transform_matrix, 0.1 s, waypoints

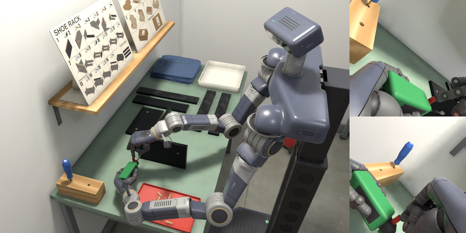R 589 164 138, 31 14 -94, 85 40 34, 0, tips 21 44 81, 17 48 124, 6 44 75, -10 40 66, -22 39 60. L 583 222 102, 1 -100 -9, -96 -3 26, 35, tips 15 -23 124, 21 -73 125, 4 -74 126, -13 -67 122, -28 -69 109. Base. Camera 130 1003 1093, 24 -75 -62, -95 -31 0
right matrix: -0.424 0.852 0.309 0.589 0.906 0.399 0.144 0.164 -0.001 0.340 -0.940 0.138; gripper: 0.000; thumb: 0.021 0.044 0.081; index: 0.017 0.048 0.124; middle: 0.006 0.044 0.075; ring: -0.010 0.040 0.066; little: -0.022 0.039 0.060
left matrix: 0.263 -0.965 0.008 0.583 -0.087 -0.032 -0.996 0.222 0.961 0.261 -0.093 0.102; gripper: 0.035; thumb: 0.015 -0.023 0.124; index: 0.021 -0.073 0.125; middle: 0.004 -0.074 0.126; ring: -0.013 -0.067 0.122; little: -0.028 -0.069 0.109
base: 0.000 0.000 0.000

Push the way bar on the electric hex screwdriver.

right matrix: -0.424 0.851 0.311 0.587 0.906 0.396 0.152 0.164 0.006 0.346 -0.938 0.135; thumb: 0.021 0.045 0.081; index: 0.017 0.046 0.124; middle: 0.006 0.044 0.074; little: -0.023 0.038 0.059
left matrix: 0.263 -0.965 0.008 0.583 -0.087 -0.032 -0.996 0.222 0.961 0.261 -0.093 0.103; gripper: 0.020; thumb: 0.021 -0.070 0.101; index: 0.020 -0.043 0.115; middle: 0.004 -0.055 0.119
